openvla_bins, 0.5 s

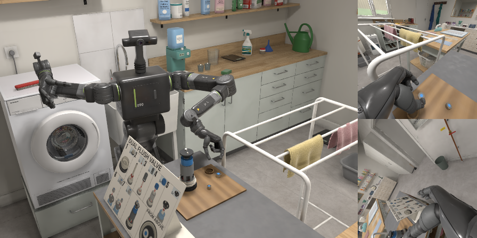R -518 -113 1403, 90 34 -26, -43 70 -57, 96, tips 15 -12 123, 21 106 124, 4 106 125, -13 107 122, -28 104 102. L 166 175 1474, 8 97 -23, -100 6 -6, 23, tips 14 -20 124, 15 -74 126, 6 -43 74, -10 -41 66, -21 -39 60. Base. Camera 902, -3 -90 -43

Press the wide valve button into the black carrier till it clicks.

128 128 128 128 128 128 255 128 128 128 128 128 128 128 128 128 128 128 128 128 128 128 135 147 136 128 120 124 62 128 128 128 128 128 128 128 128 128 128 128 128 128 128 128 128 128 128
